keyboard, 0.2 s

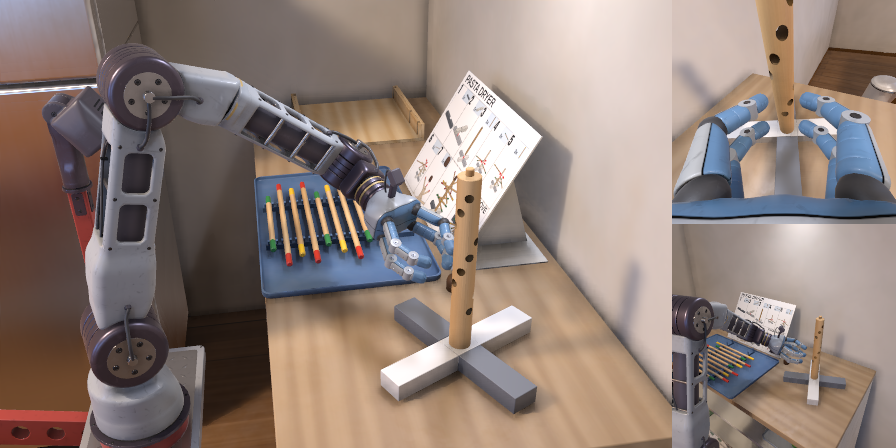R 132 572 913, 54 35 -77, -83 5 -56, 34, tips 18 -25 147, 18 25 147, -18 26 147, -18 -26 146. Camera 722, -2 48 88, 100 4 0

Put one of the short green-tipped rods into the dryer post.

> a19 f4 w22 i13 q2 j2 x16 thumb 0 1 0 index 0 -6 0 middle 0 -6 0 ring 0 6 0
